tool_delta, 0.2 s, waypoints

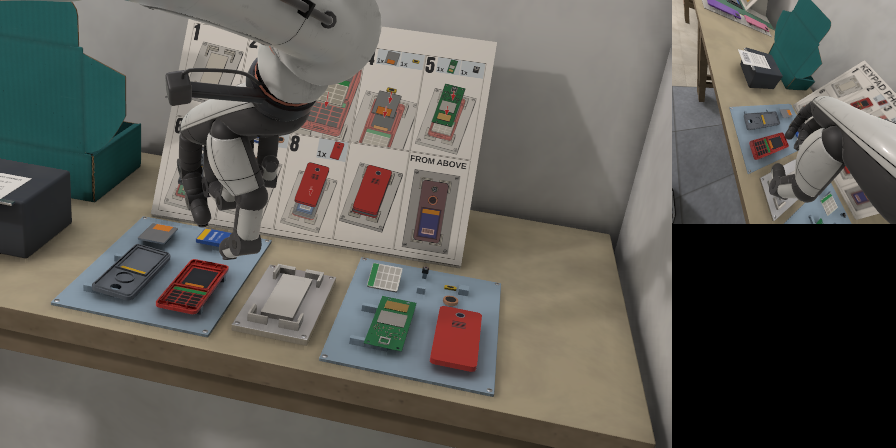R -88 392 776, -1 100 0, -50 0 86, 32, tips 22 29 162, 23 103 159, 9 62 105, -14 57 94, -30 55 85. Base. Camera 486, 4 42 91, 100 -10 0

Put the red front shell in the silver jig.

R499507507500501482495t501504494i500498498m500500500r500500500l500500501 B500500500
